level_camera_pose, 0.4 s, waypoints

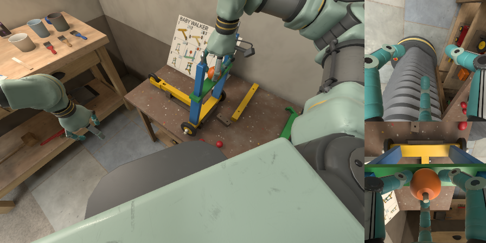R 123 350 426, 0 100 0, -93 0 -36, 47, tips 0 -31 146, 28 16 146, -27 15 146. L -359 499 249, 0 100 0, -3 0 100, 70, tips 0 43 147, 37 -21 146, -36 -21 147. Base. Camera 648, 0 86 51, 100 0 0
R531588357500600500407500464047t500500500i500500500m500500500 L410625312500600500497500600070t500500500i500500500m500500500 B500500500

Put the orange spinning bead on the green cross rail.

R531588357500600500407500464059t500493500i506504500m494504500
